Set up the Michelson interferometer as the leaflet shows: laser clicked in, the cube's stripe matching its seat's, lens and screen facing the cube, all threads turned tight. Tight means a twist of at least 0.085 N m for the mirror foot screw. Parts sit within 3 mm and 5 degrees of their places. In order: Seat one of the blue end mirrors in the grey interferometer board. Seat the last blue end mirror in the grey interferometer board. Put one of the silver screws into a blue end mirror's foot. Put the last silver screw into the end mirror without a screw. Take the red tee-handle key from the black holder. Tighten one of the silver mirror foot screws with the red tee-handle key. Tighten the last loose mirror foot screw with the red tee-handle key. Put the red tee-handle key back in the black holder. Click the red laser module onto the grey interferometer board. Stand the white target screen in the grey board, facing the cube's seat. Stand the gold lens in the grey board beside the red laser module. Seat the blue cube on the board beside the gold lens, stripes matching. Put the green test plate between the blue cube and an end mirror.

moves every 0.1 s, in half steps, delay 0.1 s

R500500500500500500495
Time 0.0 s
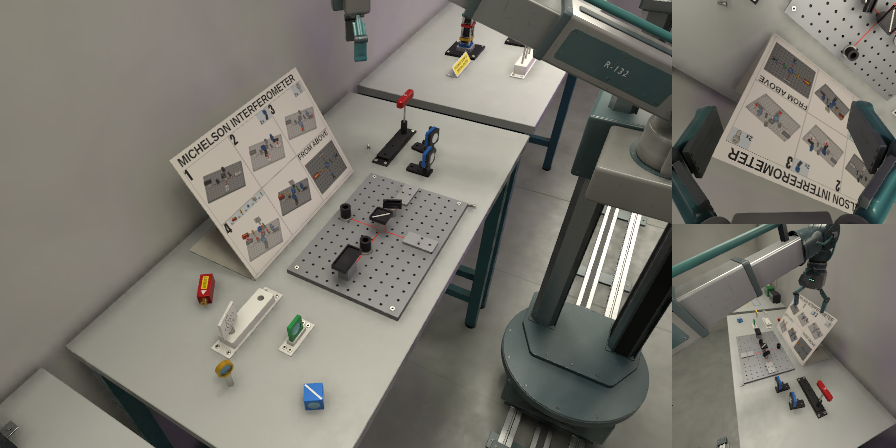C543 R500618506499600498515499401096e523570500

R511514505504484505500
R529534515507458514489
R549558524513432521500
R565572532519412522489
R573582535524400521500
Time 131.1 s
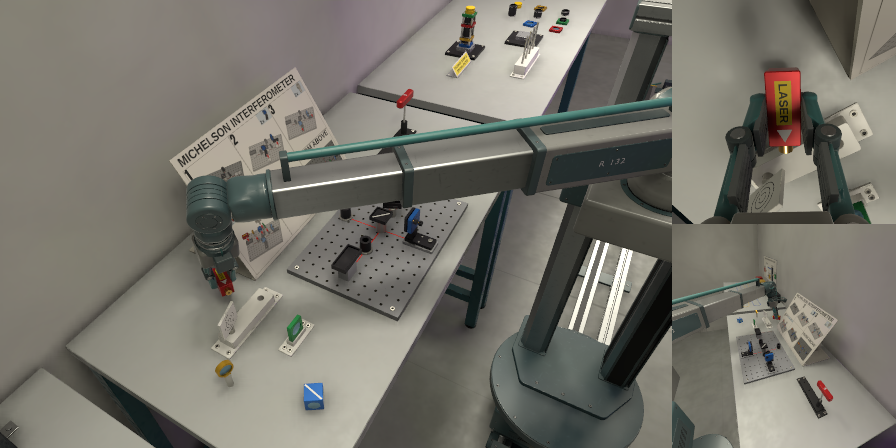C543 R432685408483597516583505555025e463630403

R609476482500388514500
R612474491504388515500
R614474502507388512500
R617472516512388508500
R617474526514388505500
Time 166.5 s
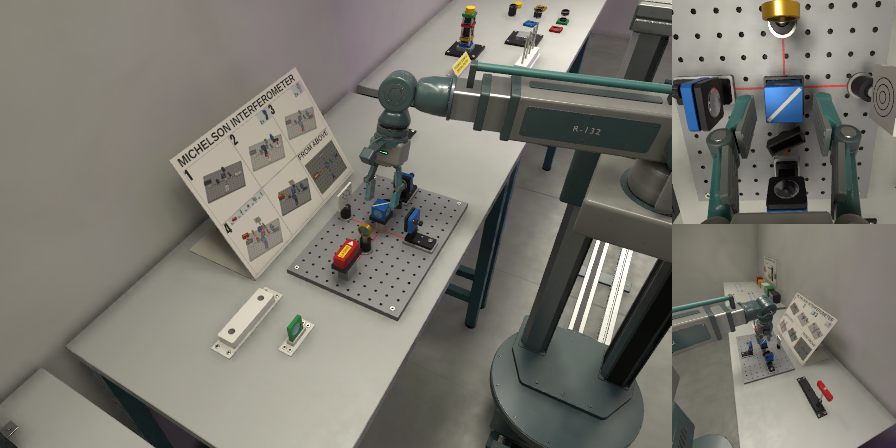C543 R511674454485596476414499550046e544623461

R461460433524446514504
R436486391532430517500
R427500376534426518500
R425504372534426518500
R425506372532426517503
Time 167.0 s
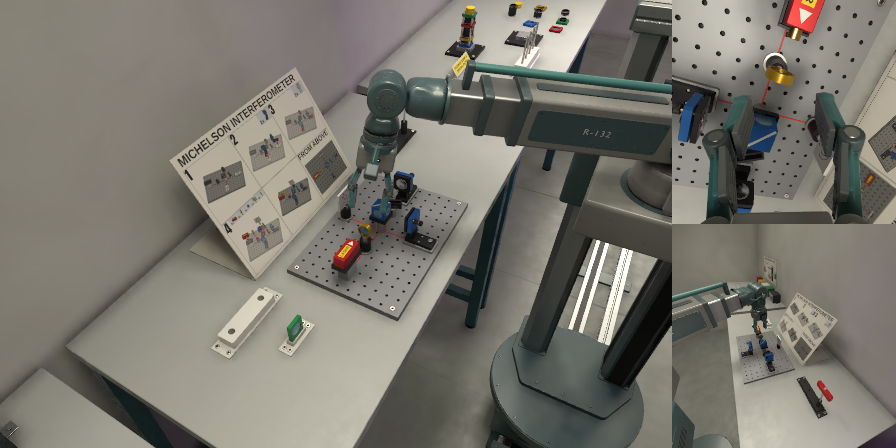C543 R500668435482598490402483504050e535615439

R425506372533426512500
R425506372532428510500
R425504372532428507500
R426504370531430504500
R426506370533430501500
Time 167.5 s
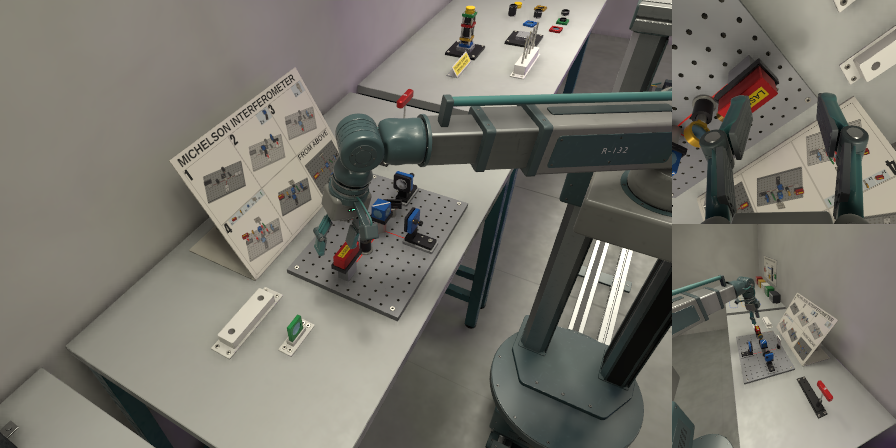C543 R484669407478597503416483448053e521616410

R426510373534434499503
R431524384532440500500
R439542401527448499500
R457560435517466500500
R474568468510482500500
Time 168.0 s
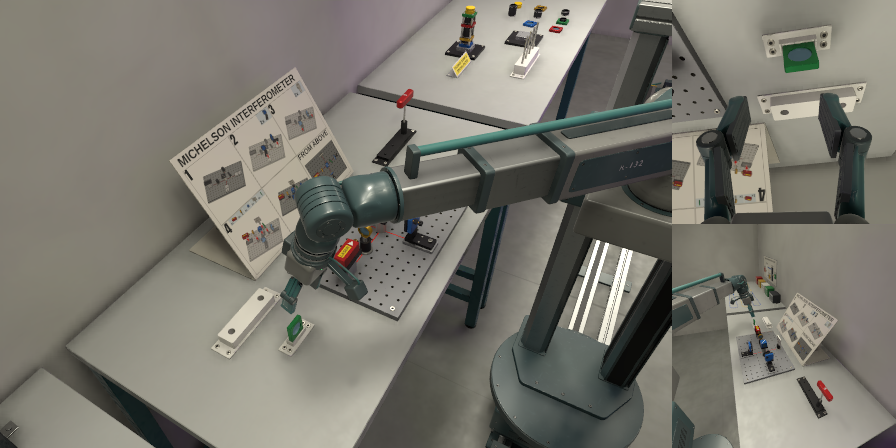C543 R471674385475596514444498417056e509620387

R490552491503494499500
hold
hold
R500500500
hold
hold
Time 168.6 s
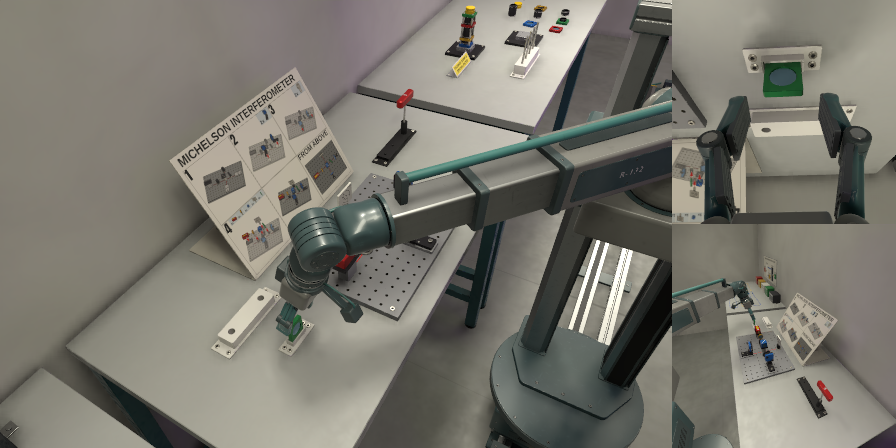C543 R468682383475596515448500415056e506628382

R496524502500498500500
R494546506
R491558506
R494550506
R496530502
hold
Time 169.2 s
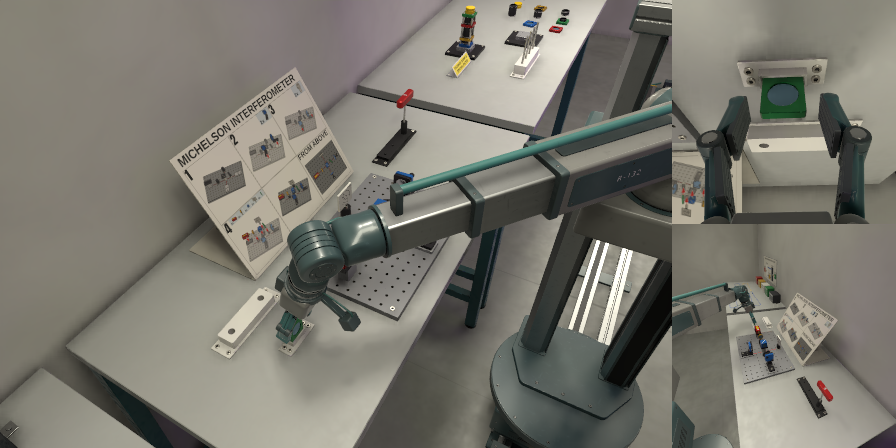C543 R467691384475596515449500414056e505636383

hold
hold
R500500500500498500474
hold
hold
hold
